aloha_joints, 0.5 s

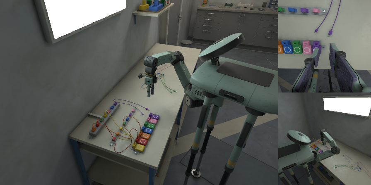R joints 37 117 -55 118 -49 104 77, 489 182 1044, 0 -1 -100, 31 -95 1, 24. Torso joints 585. Base. Camera -147 1064 1810, 52 -63 -57, -77 -64 -1
[0.638, 2.042, -0.966, 2.067, -0.857, 1.808, 1.345, 0.20, 0.585, 0.000, 0.000, 0.000]

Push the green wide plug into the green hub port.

[0.785, 1.892, -0.875, 2.176, -0.879, 1.903, 0.854, 0.36, 0.585, 0.000, 0.000, 0.000]
